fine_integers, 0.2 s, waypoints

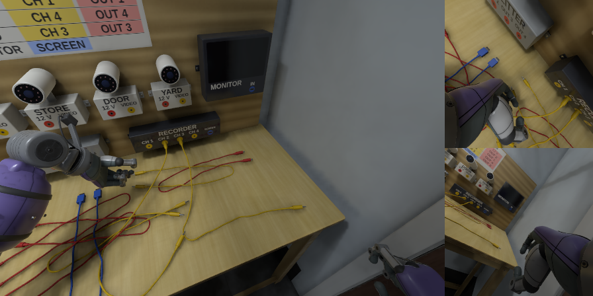R 287 -300 81, 57 5 -82, 82 7 57, 18, tips 17 24 106, 17 70 108, 6 43 75, -10 40 66. L 534 248 102, 38 -80 -46, -10 -53 84, 13, tips 17 -27 106, 17 -67 108, 7 -44 74, -10 -40 66. Base. Head 0 43. Camera 178 0 514, 74 0 -68, 0 -100 0
28664,-30012,8090,17993,19656,6217,1755,1664,2423,10637,1680,7021,10783,607,4335,7456,-1015,4023,6602,53356,24793,10180,20832,1258,4689,1316,1715,-2715,10628,1741,-6671,10811,659,-4393,7365,-979,-4037,6602,0,0,0,-13,7424

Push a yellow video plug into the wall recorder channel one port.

28659,-30018,8090,17996,19655,6214,1760,1660,2334,10570,1620,7027,10780,604,4386,7450,-1016,3949,6609,51527,24867,9900,22398,-1351,4502,1311,1726,-2707,10634,1740,-6665,10805,659,-4396,7378,-977,-4038,6613,10,-11,-3,-8,7424
